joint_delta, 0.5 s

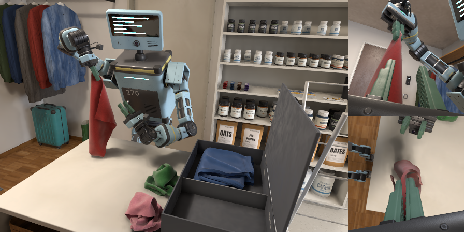R joints 150 25 -104 82 -39 81 -57, 479 -47 1233, -8 40 -91, 93 37 7, 3. L joints 49 23 -29 92 -16 64 -94, 470 83 1107, -8 -72 69, -99 12 1, 33. Torso joints 443. Base. Camera 1453 667 1467, -90 -28 -35, -31 95 4

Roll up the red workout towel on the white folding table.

R477461532442481587307497 L471523513527489478484500 B500500500
